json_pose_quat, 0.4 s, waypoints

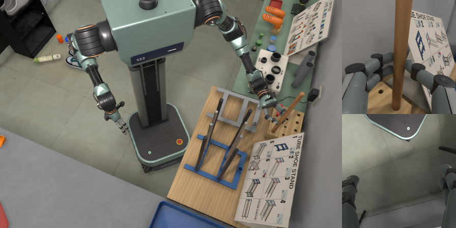R 134 -261 58, 0 1 -100, 87 49 0, 126, tips 0 -75 146, 12 74 147, -12 74 147. L 471 503 166, 100 -3 0, -3 -100 0, 14, tips 0 16 145, 12 -14 147, -12 -15 146. Base. Camera 832 -210 1334, -44 17 -88, 36 93 0
{"right": {"position": [0.134, -0.261, 0.058], "rotation": [0.000, -0.503, -0.864, -0.003], "gripper": 0.126, "thumb": [0.000, -0.075, 0.146], "index": [0.012, 0.074, 0.147], "middle": [-0.012, 0.074, 0.147]}, "left": {"position": [0.471, 0.503, 0.166], "rotation": [0.012, 0.708, -0.011, 0.706], "gripper": 0.014, "thumb": [0.000, 0.016, 0.145], "index": [0.012, -0.014, 0.147], "middle": [-0.012, -0.015, 0.146]}, "base": [0.000, 0.000, 0.000]}

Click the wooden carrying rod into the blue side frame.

{"left": {"position": [0.470, 0.503, 0.217], "rotation": [0.012, 0.707, -0.014, 0.707], "gripper": 0.000, "thumb": [0.000, -0.014, 0.128], "index": [0.012, 0.009, 0.135], "middle": [-0.012, 0.008, 0.135]}, "base": [0.000, 0.000, 0.001]}
